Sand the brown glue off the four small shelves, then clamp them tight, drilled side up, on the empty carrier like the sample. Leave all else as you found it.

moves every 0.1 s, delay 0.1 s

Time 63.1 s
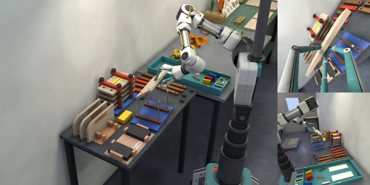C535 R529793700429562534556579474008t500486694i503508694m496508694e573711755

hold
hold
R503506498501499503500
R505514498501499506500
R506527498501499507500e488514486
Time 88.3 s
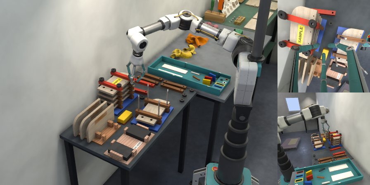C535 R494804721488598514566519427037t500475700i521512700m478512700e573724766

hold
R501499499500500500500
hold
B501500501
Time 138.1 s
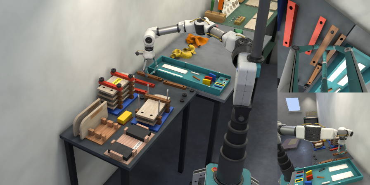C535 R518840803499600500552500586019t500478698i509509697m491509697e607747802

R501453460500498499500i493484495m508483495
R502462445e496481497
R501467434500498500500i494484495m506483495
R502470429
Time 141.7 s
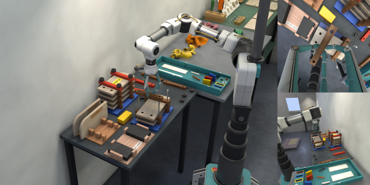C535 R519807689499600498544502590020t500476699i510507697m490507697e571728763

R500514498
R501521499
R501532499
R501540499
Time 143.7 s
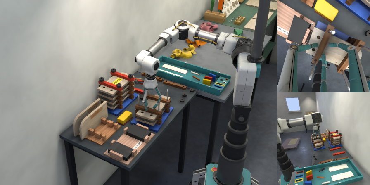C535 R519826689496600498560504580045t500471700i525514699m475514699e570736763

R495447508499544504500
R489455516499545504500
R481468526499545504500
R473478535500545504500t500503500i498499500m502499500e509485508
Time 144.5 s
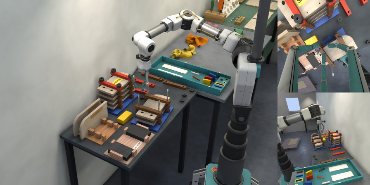C535 R502806710488599506598513484029t500477698i517510698m482510698e575724767

R462494549500546505500t500497501i505503502m496503502
R463494548500545505500
R468494542501539504500
R475495534501531504500
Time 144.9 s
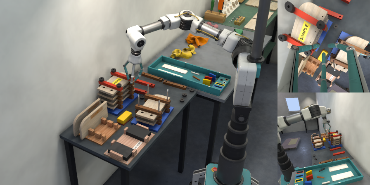C535 R489804728488598512575517437037t500475699i522513699m479512700e574724766

R485496520501519503500
hold
R499498501
hold
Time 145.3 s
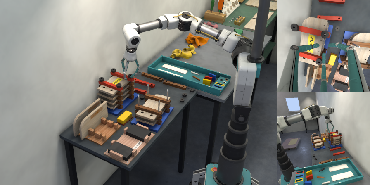C535 R485804733488598515563519425038t500475699i522513699m479513700e573725764

R500498498500500500500
hold
R501499499
hold
hold
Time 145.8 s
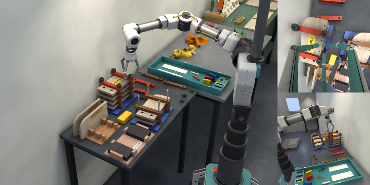C535 R485804733488598514563519425038t500475699i522513699m479513700e573725764

hold
R502499499
hold
hold
hold
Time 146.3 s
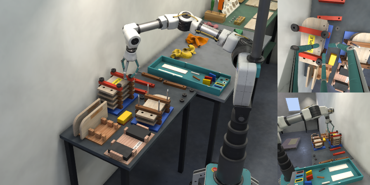C535 R485804733488598514563519425038t500475699i522513699m479513700e573725764

hold
B503501504
B512503517
B524507534
B535511549
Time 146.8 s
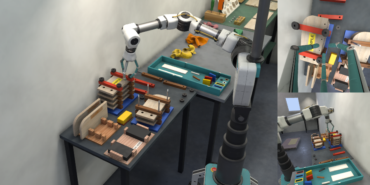C535 R480803728487598514566519427038t500475699i522513699m479513700e562725760

B542515559
B545516564
B544515562
B538512555
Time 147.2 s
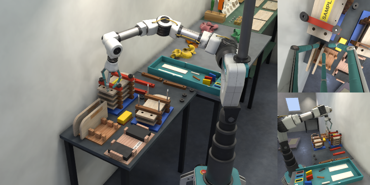C535 R452804692485598512578519440038t500475699i522513699m479513700e527725737

B530509543
B518505527
hold
hold
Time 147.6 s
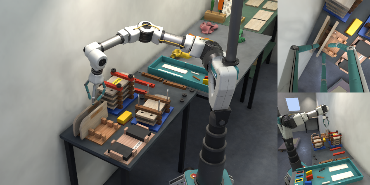C535 R438804668484598510584519449038t500475699i522513699m479513700e512725727

hold
hold
hold
hold
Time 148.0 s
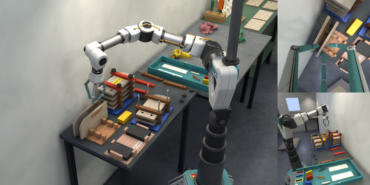C535 R439804670484598510584519449038t500475699i522513699m479513700e513725727

hold
hold
hold
hold
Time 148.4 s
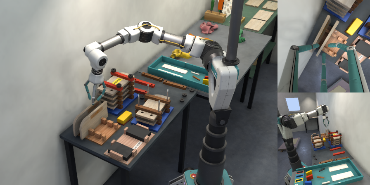C535 R439804669484598510584519449038t500475699i522513699m479513700e513725726

R501509500
R500520500
R499531501
R499535501
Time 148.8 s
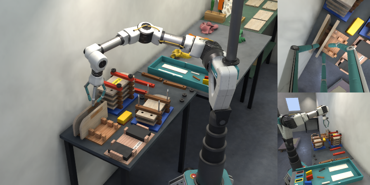C535 R439810669484598510584519449038t500475699i522513699m479513700e512728727

R500535502
R500531501
R500520501500501500500
hold
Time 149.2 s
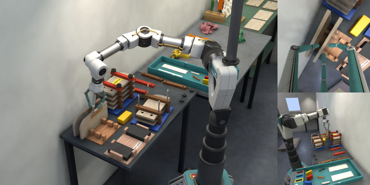C535 R438821670484598510584519449038t500475699i522513699m479513700e511733727

hold
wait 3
R501498498
hold
hold
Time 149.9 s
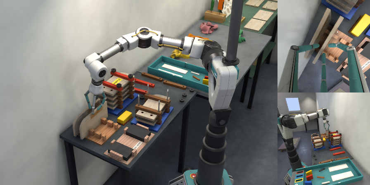C535 R438821670484598510584519448038t500475699i522513699m479513700e511734726

R501505498
R502513497
R502522497
R502525497t500502500i498499500m503498500
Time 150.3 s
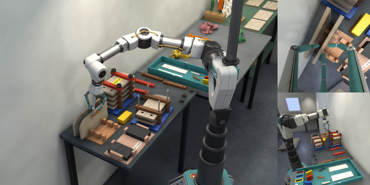C535 R438824670484598510584519448038t500475699i522513699m479513700e511736725

R501522498t500508500i493496500m507495500
R501516499t500511500i490494500m511494500
R501509499t500511500i490494500m505497500
Rt500498500i496497500m505497500
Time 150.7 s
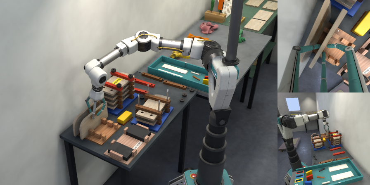C535 R438832669484598510584519448021t500483700i514509700m487508700e510739725

Rt500507498i492495497m509494497
Rt500523491i474484487m527483487
Rt500538483i460476475m541476474
Rt500539482i462475475m538474474
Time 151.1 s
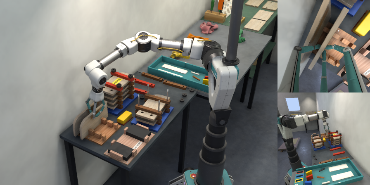C535 R438832669484598510584519448009t500484699i505507697m496507697e510740725

R501497500t500536484i466476478m535475477
R500494500499500499500t500535484
R500486500498500497500i466475477m535474476
R500478500496500494500
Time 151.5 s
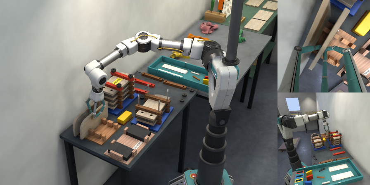C535 R438832669485598509584517448008t500485698i504508697m497508697e510740725

R504470498494500492500t500535484
R509468495493500489500t500535484i465474477
R521472487491500486500t500535484i464474476m536473475
R533479478490500484500t500536484i464474475m537473474
